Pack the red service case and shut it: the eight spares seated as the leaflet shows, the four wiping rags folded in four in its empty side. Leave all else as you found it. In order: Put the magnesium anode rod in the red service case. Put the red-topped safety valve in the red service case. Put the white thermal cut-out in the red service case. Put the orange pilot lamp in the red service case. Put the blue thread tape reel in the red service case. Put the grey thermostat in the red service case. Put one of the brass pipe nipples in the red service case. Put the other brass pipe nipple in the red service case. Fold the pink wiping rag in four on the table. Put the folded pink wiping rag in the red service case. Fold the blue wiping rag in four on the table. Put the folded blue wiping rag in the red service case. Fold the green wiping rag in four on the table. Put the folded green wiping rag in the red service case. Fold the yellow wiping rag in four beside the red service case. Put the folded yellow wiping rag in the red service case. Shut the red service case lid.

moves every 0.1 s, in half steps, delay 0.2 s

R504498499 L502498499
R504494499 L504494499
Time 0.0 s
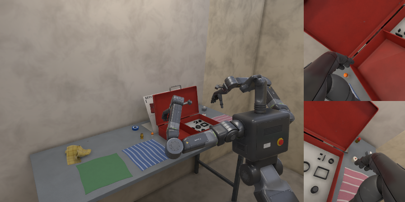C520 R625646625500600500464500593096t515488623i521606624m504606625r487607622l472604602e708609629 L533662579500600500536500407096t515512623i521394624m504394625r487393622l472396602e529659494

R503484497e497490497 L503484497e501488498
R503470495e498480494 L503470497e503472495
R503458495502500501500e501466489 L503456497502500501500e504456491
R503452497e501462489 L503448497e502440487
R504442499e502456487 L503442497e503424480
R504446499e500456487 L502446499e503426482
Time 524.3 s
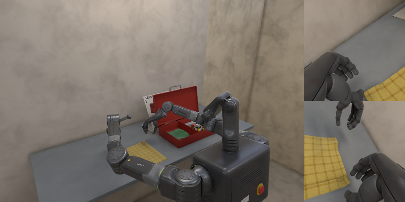C520 R496675571490599493401491512034t515523624i521571625m504572625r487572621l473574609e593645540 L445675551516598512544503410034t515478624i521429625m504429625r488428622l473426609e464644448

B505486524
B509476542
B512467556
B514462565
B515460569
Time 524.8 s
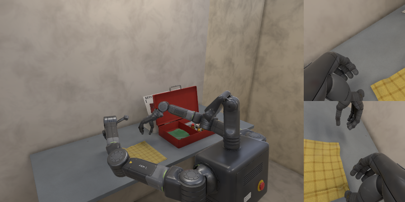C520 R488675569491599493400491504034t515522624i521571625m504572625r487572621l473574609e589645544 L438675544515598513552503414034t515478624i521429625m504429625r488428622l473426609e466644445

B515462567
B513466559
B510473547
B506482532
B502492514
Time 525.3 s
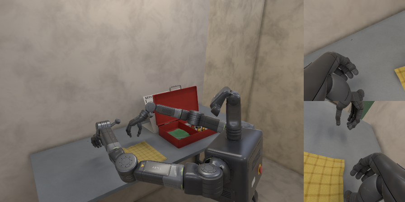C520 R469676562493599490402491483034t515523624i521571625m504572625r487572621l473574609e571645560 L426675528512598516569503427034t515478624i521429625m504429625r488428622l473426609e475644434

L502496493500500500500
hold
L501498498
hold
hold
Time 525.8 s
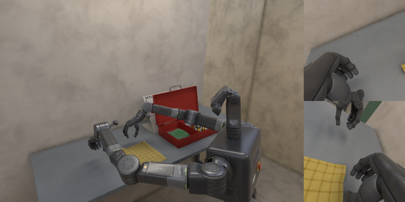C520 R465675558493599490403491477034t515523624i521571625m504572625r487572621l473574609e567645563 L424674521511598516573503431034t515478624i521429625m504429625r488428622l473426609e477644432

hold
hold
hold
R504500499500498500500 L524498495498492501500
R505504503502494499500 L548500492494482502500
R507506502502490499500 L573500487492474502500
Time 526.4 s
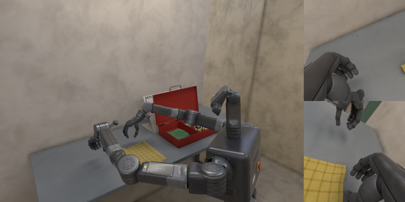C520 R465675559493599490403491477034t515523624i521571625m504572625r487572621l473574609e567645563 L424675522511598516573503431034t515478624i521429625m504429625r488428622l473426609e478644432

R509508504504490499500 L587500483490468503500
R509508504504488499500 L595502483488466503500
R510510505504488499500 L594502485488466503500
R508510506502488499500 L594502485488464503500e501488512
R507510504502488499500 L596502485488464501500
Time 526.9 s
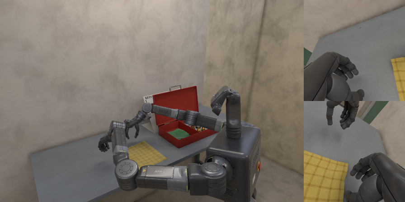C520 R466677560495600492405493470034t515523624i521571625m504572625r487572621l473574609e566645562 L440675519506599512586501449034t515478624i521429625m504429625r488428622l473426609e476645424

R507508504504488499500 L594500485488464501500
R509508504504488499500 L596502485488464501500
R509508504504490499500 L591504490490464501500
R507508504504490499500 L586508496492464500500e514486554
R507510504504488499500 L580512502494464500500e517470558
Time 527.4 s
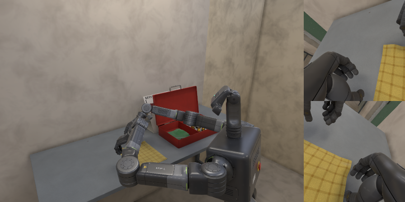C520 R467680561497600494409494460034t515523624i521571625m504572625r487572621l473574609e565646561 L462676514501600504597500477034t515478624i521429625m504429625r488428622l473426609e477643429

R508508506504488499500 L574514505496464499500e519462557
R509508504502488499500 L573518508498464499500e521464558
R509508504502488499500 L571520508499462498500e526466561
R509510502503488497500 L569518509500462500500e531468562
R507508504504488499500 L569516509500462500500e534468561
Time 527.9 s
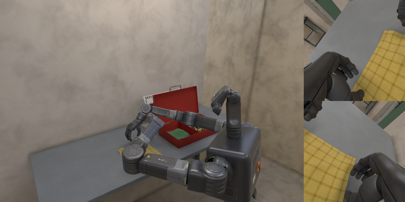C520 R469683563498600497412496452034t515523624i521571625m504572625r487572621l473574609e564646560 L480680514500600500600500504034t515478624i521429625m504429625r488428622l473426609e481637442

R507510502504488499500 L571518508500464500500e539470562
R507508504504490499500 L567518510499464498500e540472557
R506506500504492499500 L556514507499470498500e537472550
R506504500502494499500 L538510503500478500500e525478530
L521502500e515486516
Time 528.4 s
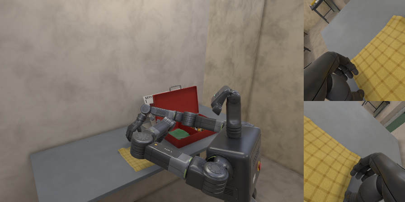C520 R470686564499600499418499442034t515523624i521571625m504572625r487572621l473574609e561646558 L499685517500600500592500538034t515478624i521429625m504429625r488428622l473426609e489629457

hold
hold
L499498498
hold
hold
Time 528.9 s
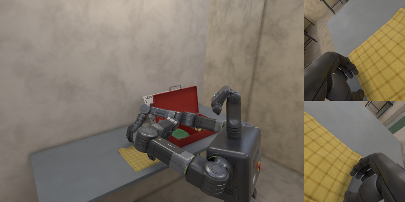C520 R471687564500600500420500440034t515523624i521571625m504572625r487572621l473574609e561646557 L504687518499600500588501547034t515478624i521429625m504429625r488428622l473426609e493626461

hold
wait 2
R501504496 L499504498e500500500
R501510496 L498512499e502494501
R502518493 L496518499e502494501
R502518493 L494522500e503496503
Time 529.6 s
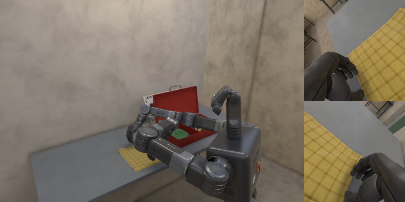C520 R471688564500600500420500440034t515523624i521571625m504572625r487572621l473574609e561646557 L503687518500600500588500547034t515478624i521429625m504429625r488428622l473426609e493626461

R500522494502498499500 L495524497499498498500e503498503
R500522494 L495524497e503498503
R500518492 L496518499e506494505
R502512493 L498512499e506494505
R501502496 L499504498
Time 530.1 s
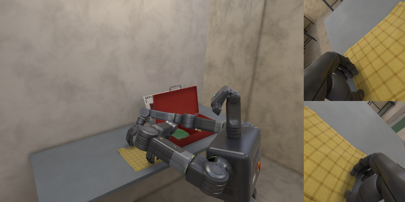C520 R470693563500600500420500440034t515523624i521571625m504572625r487572621l473574609e561649557 L502694518500600500588500548034t515478624i521429625m504429625r488428622l473426609e494624462

hold
hold
hold
hold
hold
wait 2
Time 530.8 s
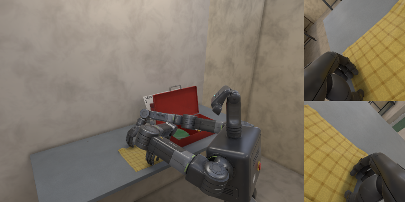C520 R470694563500600500420500440034t515523624i521571625m504572625r487572621l473574609e561650556 L502695518500600500588500548034t515478624i521429625m504429625r488428622l473426609e494624462

hold
R503500497
R503502497 L501500498
R501504498 L501504498
R501504498 L501506498
R501504498 L499504498
R503504497 L499504498
hold
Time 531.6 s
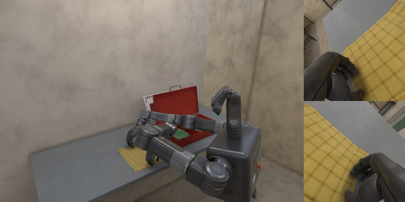C520 R470696563500600500420500440034t515523624i521571625m504572625r487572621l473574609e561650556 L502696518500600500588500548034t515478624i521429625m504429625r488428622l473426609e494624462

L501502498
Ri499500500
R501502498t500499500
hold
Rt501499500m500499500 Lm500499500
hold
R502504499 L501504498
Lt499500500
Ri501501500
hold
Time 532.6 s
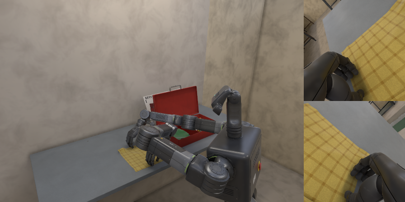C520 R470696563500600500420500440034t515522624i521571625m504571625r487572621l473574609e560650556 L502696518500600500588500548034t515478624i521429625m504429625r488428622l473426609e494624462

Rm500501500 Lm500499501
L501502498
Rm500501501
Li499499501
Lt500501501
Ri500500501
Rt500504500i500496500m500495500r500495500l500495500 Lt500495500i500505500m500505500r500506500l500505500
Ri500495500 Lt500494500i501507500
R503506497t500504500i500494500m500494500r500495500l500495500 Lt500494500i501507500m500506500r500506500
Rt500504500i500495500m500495500r500495500l500495500 Lt500494500i500507500m500505500r500506500l500505500
Rt500504500i500495500m500495500r500495500l500495500 Lt500495500i500507500m500505500r500506500l500505500
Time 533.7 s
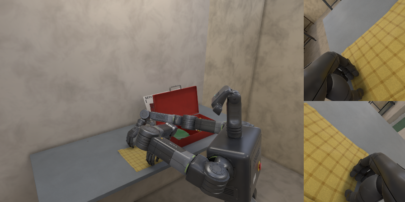C520 R470696563500600500420500440027t515525624i521567625m504567625r487567621l473570609e560650556 L502696518500600500588500548025t515474625i521434626m504433625r488433622l472430609e494624462

Rt500504500i500495500m500495500r500495500l500495500 Lt500495500i500507500m500505500r500506500l500505500
Rt500504500i500495500m500495500r500495500l500495500 Lt500494500i500507500m500505500r500506500l500506500
Rt500504500i500495500m500495500r500495500l500495500 Lt500494500i500507500m500505500r500506500l500506500
R502504499t500504500i500495500m500495500r500495500l500495500 Lt500494500i500507499m500505500r500506500l500506500
Rt500505500i500495500m500495500r500495500l500495500 Lt500494500i500508499m500505500r500506499l500506500
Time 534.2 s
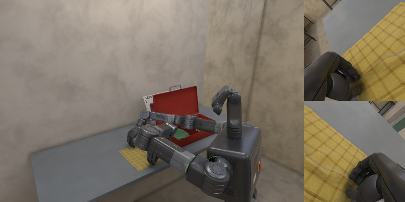C520 R470696563500600500420500440015t515530624i521560625m504559625r487560622l473562609e561650556 L502696518500600500588500548009t515466625i521444626m504441625r488442622l472438609e494624462

Rt500505500i500495500m500495500r500495500l500495500 Lt500493499i500506498m500505500r500506499l500506500
Rt500505500i500495500m500495500r500495500l500495500 Lt500492499m500505500r500506500l500506500
Rt500505500i500495500m500495500r500495500l500495500 Lt501497499i499503499m500506500l501506500
Rt500505500i500495499m500495500r500495500l500495500 Lm500506500
R502506499t500507500i500495499r500495500l500495500 L501504498t501490497i499506498m500501499
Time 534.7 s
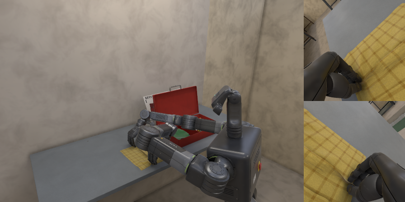C520 R470696563500600500420500440001t515536625i521552626m504551626r487552622l473554609e560650556 L502696518500600500588500548000t514463626i522450625m504448626r488451622l472447610e494624462

Rt500507498m500498499r500497500l500497500 Lt502481494i499510496m500502497
R502506499t501516494i499491496m500495497 Lt503473490i499514494m501504496
Rt502524490i498486494m501492496 Lt504473489i498515493
R501504498t502526490i498485494
Li493511495
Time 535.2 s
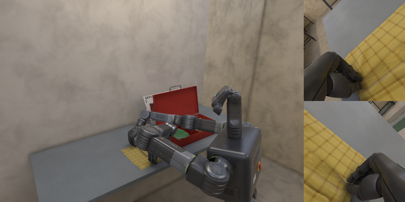C520 R470696563500600500420500440000t515537625i522550626m503548625r487547622l473549609e560650556 L502696518500600500588500548000t514461625i526451625m504449625r488453622l473451610e494624462

Ri495487494 Lt503476490
hold
Li496514494
hold
R502500499 L501500496
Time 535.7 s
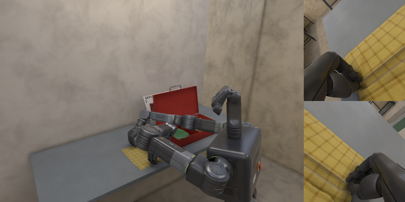C520 R470696563500600500420500440000t515539625i525549625m504548626r487547622l473549609e560650556 L501696518500600500588500548000t513459625i523450626m504448625r488453622l473451610e494624462

R502496499 L501494496
R502486499 L503486495
R502476499 L503476497
R504466499 L503468497
R504460499 L503462497
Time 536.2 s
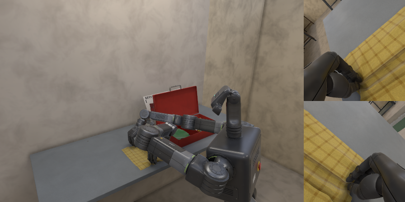C520 R470695563500600500420500440000t515540625i524550626m504548626r487547622l473549609e560650556 L501695518500600500588500548000t512460625i522451625m504448625r488453622l473451610e494624462

R502458499 L501460498
R501460498 L501462498e505472494
R501470498 L501472496e507470496
R502482499
L501494498
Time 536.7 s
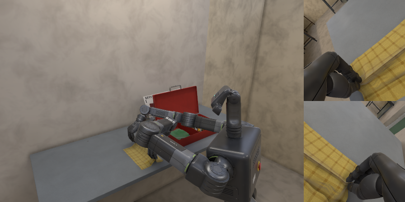C520 R470686563500600500420500440000t515540625i524550626m504548626r487547622l473549609e561646557 L502686518500600500588500548000t512460625i522451625m504448625r488453622l473451610e495619461

hold
hold
hold
hold
hold
R504484499500502500500 L501484496500502500500
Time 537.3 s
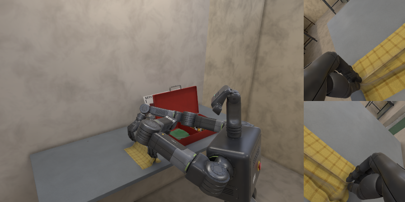C520 R470685563500600500420500440000t515540625i524550626m504548626r487547622l473549609e560645556 L501685518500600500588500548000t512460625i522451625m504448625r488453622l473451610e495616460

R506468498 L503470495500504500500e505472494
R510452497 L502454493500506500500e511454488
R512444497 L504446493501508502500e513450486
R512440497500502500500 L504442493500508500500e508460483
R512436497 L504440493500508500500e511456482
R512438497500502500500 L502440491500508500500e517448480
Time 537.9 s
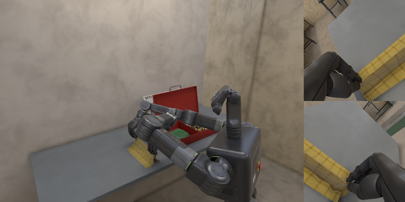C520 R472678563500600500420500440000t515540625i524550626m504548626r487547622l473549609e562642558 L502678517500600500590500545000t512460625i522451625m504448625r488453622l473451610e497609458

R512440497 L502442493500508500500
R509448495500502500500 L502452493
R507464496 L503466495500504500500
R503482497 L501482496
hold
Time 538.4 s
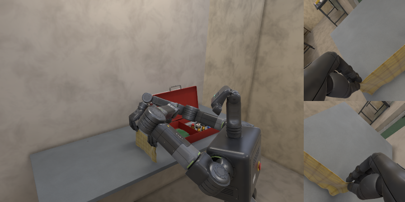C520 R474664562500600500419500442000t515540625i524550626m504548626r487547622l473549609e563636559 L502664516500600500592500539000t512460625i522451625m504448625r488453622l473451610e500599454

R501498498
hold
hold
hold
hold
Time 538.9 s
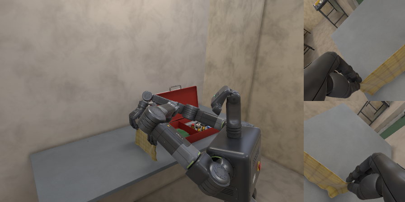C520 R474662562500600500419500442000t515540625i524550626m504548626r487547622l473549609e563635559 L502662516500600500593500538000t512460625i522451625m504448625r488453622l473451610e500598453

hold
hold
hold
hold
hold
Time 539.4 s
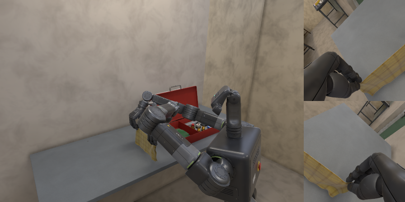C520 R474662562500600500419500442000t515540625i524550626m504548626r487547622l473549609e563635559 L502662516500600500593500538000t512460625i522451625m504448625r488453622l473451610e500598453

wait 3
B500501499
B499508491
B497521476
B495536458
B494549444
B494556435
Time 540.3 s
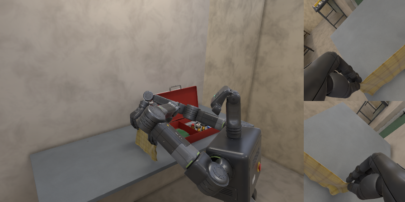C520 R476662564500600499417500444000t515540625i524550626m504548626r487547622l473549609e564635557 L503662517500600499594500535000t512460625i522451625m504448625r488453622l473451610e498598453

L499498496m500507497 B494560431
L501500504500500500500 B494558432
B494552439
B495543450
B496530465
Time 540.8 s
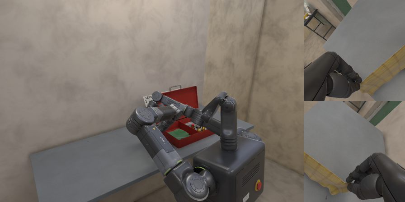C520 R489662563500600500407500464000t515540625i524550626m504548626r487547622l473549609e574635538 L504662511500600500599500513000t512460625i522451625m504448625r488453622l473451610e486598451

B498514483
hold
hold
hold
hold
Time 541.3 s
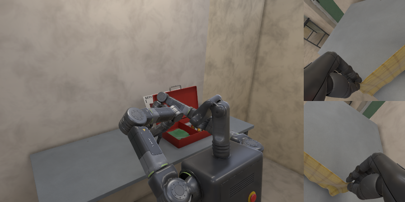C520 R495662562500600500403500474000t515540625i524550626m504548626r487547622l473549609e577635529 L505662509500600500600500503000t511460625i522451625m504448625r488453622l473451610e481598452

hold
hold
hold
hold
hold
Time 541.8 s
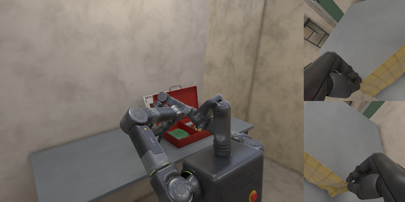C520 R495662563500600500403500474000t515540625i524550626m504548626r487547622l473549609e578635529 L505662510500600500600500503000t511460625i522451625m504448625r488453622l473451610e481598452

hold
R510496491500508500500 L491498490500508500500
R521496486500516500500 L482498482500516500500
R533498478502524499500 L476498474500524500500
R536498473501528502500 L473498472500530500500
